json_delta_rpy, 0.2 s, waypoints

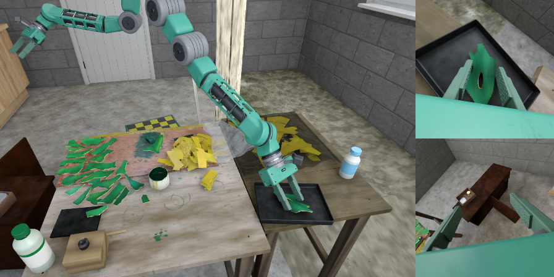R 422 -384 270, 82 14 -56, 16 -99 -1, 104. L -12 875 12, 5 71 -71, 100 -7 0, 50. Base. Camera 526 1094 634, -53 -62 -58, -76 65 0

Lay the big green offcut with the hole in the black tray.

{"left": {"position": {"x": 0.0, "y": -0.3, "z": 1.0}, "rotation": {"roll": -0.1, "pitch": 0.0, "yaw": -0.8}, "grip": 0.56}, "base": {"forward": -0.2, "left": 0.3, "turn_left": 0.0}}
